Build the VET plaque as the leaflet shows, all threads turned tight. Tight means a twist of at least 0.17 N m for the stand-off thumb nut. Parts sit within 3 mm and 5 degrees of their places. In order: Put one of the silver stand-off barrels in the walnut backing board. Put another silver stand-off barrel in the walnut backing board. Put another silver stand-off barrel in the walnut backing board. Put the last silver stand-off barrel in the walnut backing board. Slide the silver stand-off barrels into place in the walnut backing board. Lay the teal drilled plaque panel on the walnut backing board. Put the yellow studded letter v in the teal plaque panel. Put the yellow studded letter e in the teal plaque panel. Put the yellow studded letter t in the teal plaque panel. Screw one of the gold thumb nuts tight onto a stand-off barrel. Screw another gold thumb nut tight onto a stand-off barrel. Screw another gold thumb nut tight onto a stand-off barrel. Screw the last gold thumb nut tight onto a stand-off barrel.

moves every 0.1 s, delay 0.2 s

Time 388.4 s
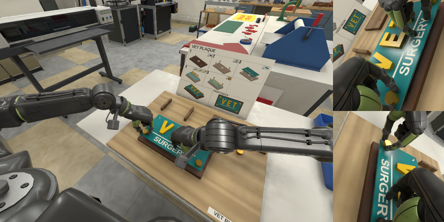C544 R515614318500600500439500580019t515523624i515571625m506544575r490540566l479539560e604551279 L481612340500600500404500471005t507469625i526442626m507456570r490458563l478459556e390557305

Lt494500499i504497500
Lt499502499i501495500
Lt507505500i494493500
Lt514507500i488493500
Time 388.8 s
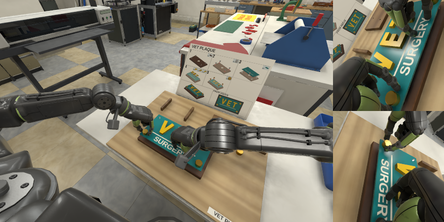C544 R515614318500600500439500579020t515522624i515571625m506544575r490540566l479539560e604551279 L481612340500600500404500471005t500469624i531441626m507456570r490458563l478459556e390557304

Lt516505500i486495500
Lt511500500i491500500
Lt504494499i496507499
Rt502502501i499502501 Lt501488498i501512498
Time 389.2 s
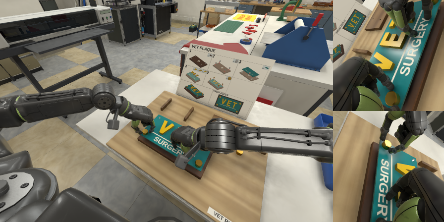C544 R515614318500600500439500579020t515522624i515571625m506544575r490540566l479539560e604551279 L481612340500600500404501471016t516475624i517433626m507456570r490458563l478459556e390557304

Lt500488497i501512497
Lt498490498i502511497
Rt503502501 Lt496490498i502511497
Lt496489498i504512497
Ri500502500 Lt495488498i504512497
